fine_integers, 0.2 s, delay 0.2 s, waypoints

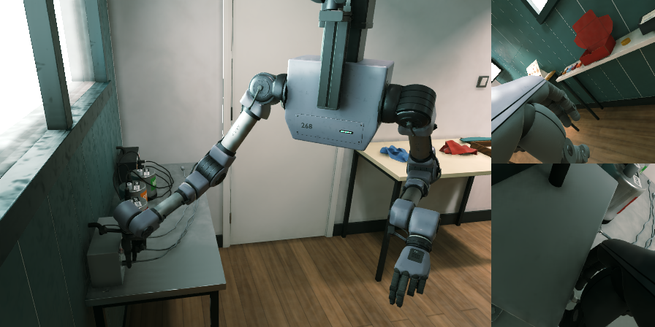R 382 -568 65, 22 14 -97, -77 -58 -26, 37, tips 15 21 124, 23 72 125, 5 72 125, -11 40 66, -27 37 59. L 290 283 201, 32 -1 -95, -94 14 -32, 34, tips 15 -23 124, 23 -72 125, 5 -72 125, -11 -40 66, -27 -38 60. Base. Camera 1137 242 878, -83 -41 -38, -45 89 3
38215,-56843,6508,-25991,13042,-2006,3665,1504,2074,12418,2278,7246,12510,500,7232,12510,-1130,4002,6581,-2699,3732,5906,28993,28329,20102,-18893,21771,-3181,3412,1535,-2253,12435,2270,-7159,12511,500,-7170,12496,-1129,-3996,6616,-2707,-3773,5952,0,0,0

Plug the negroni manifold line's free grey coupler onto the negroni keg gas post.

38013,-56368,7603,-25993,13081,-2083,3493,1510,2228,12420,2279,7222,12565,500,7209,12527,-1158,3930,6535,-2727,3722,5962,28993,28337,20109,-19031,21822,-3135,3433,1527,-2263,12435,2281,-7237,12561,500,-7153,12491,-1148,-3994,6645,-2734,-3767,5961,0,-11,0
